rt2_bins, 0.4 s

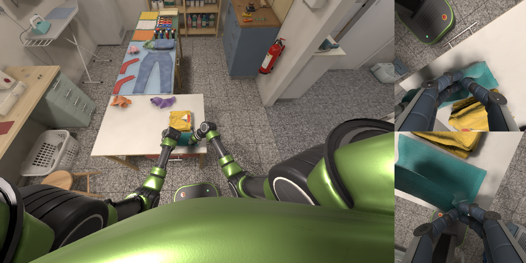R 461 -47 917, 18 6 -98, 34 -94 0, 0, tips 0 -10 145, 12 5 146, -12 3 145. L 484 108 917, 2 -9 -100, 70 71 -5, 0, tips 0 10 145, 12 -3 146, -12 -5 146. Base. Head -9 63. Camera 95 -10 1807, 45 -7 -89, -15 -99 0

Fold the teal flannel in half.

0 140 127 124 127 130 128 255 128 128 128 128 128 128 128 128 128 138 129 123 130 128 128 255 128 128 128 128 128 128 128 128 128 128 128 128 128 128
